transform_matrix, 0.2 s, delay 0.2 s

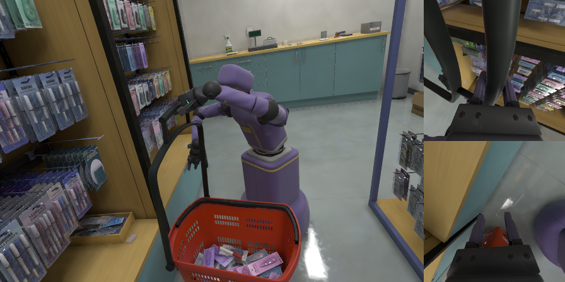R 354 -310 461, 19 -32 -93, -97 8 -22, 36. L 554 44 949, 44 -83 -33, 18 -28 94, 28. Camera 943 846 1169, -51 -77 -39, -79 60 -15
right matrix: -0.145 -0.972 0.185 0.354 -0.943 0.079 -0.323 -0.310 0.299 -0.222 -0.928 0.461; gripper: 0.036
left matrix: 0.880 0.176 0.442 0.554 0.475 -0.283 -0.833 0.044 -0.022 0.943 -0.333 0.949; gripper: 0.028

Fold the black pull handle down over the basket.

right matrix: -0.144 -0.972 0.185 0.354 -0.943 0.079 -0.323 -0.310 0.300 -0.221 -0.928 0.461
left matrix: 0.893 0.234 0.383 0.498 0.446 -0.355 -0.822 0.126 -0.056 0.905 -0.422 0.928; gripper: 0.024
